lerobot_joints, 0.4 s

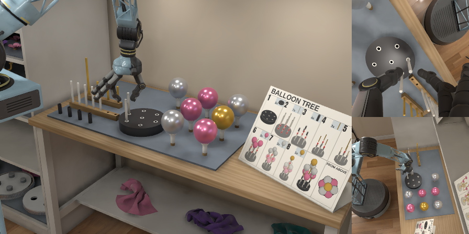R joints 25 47 33 113 -38 36 -117, 635 24 161, -8 5 -100, -86 50 9, 36, tips 0 -31 175, 30 124 157, 0 29 178, -30 124 157. Torso joints 610. Camera -535 -1323 910, 67 61 -43, 68 -74 0
{"j1.pos": 25.1, "j2.pos": 47.0, "j3.pos": 33.0, "j4.pos": 113.4, "j5.pos": -37.6, "j6.pos": 35.6, "j7.pos": -117.3, "grip.pos": 24, "thumb_x.pos": 0.0, "thumb_y.pos": -30.8, "thumb_z.pos": 175.3, "index_x.pos": 30.3, "index_y.pos": 124.2, "index_z.pos": 157.4, "middle_x.pos": 0.0, "middle_y.pos": 28.6, "middle_z.pos": 177.7, "ring_x.pos": -30.3, "ring_y.pos": 124.2, "ring_z.pos": 157.4, "t1.pos": 610.4}

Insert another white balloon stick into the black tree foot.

{"j1.pos": 21.1, "j2.pos": 44.2, "j3.pos": 36.3, "j4.pos": 112.1, "j5.pos": -34.1, "j6.pos": 39.7, "j7.pos": -114.0, "grip.pos": 24, "thumb_x.pos": 0.0, "thumb_y.pos": -30.2, "thumb_z.pos": 175.2, "index_x.pos": 30.3, "index_y.pos": 124.2, "index_z.pos": 157.7, "middle_x.pos": 0.0, "middle_y.pos": 28.5, "middle_z.pos": 177.5, "ring_x.pos": -30.3, "ring_y.pos": 124.2, "ring_z.pos": 157.7, "t1.pos": 610.2}
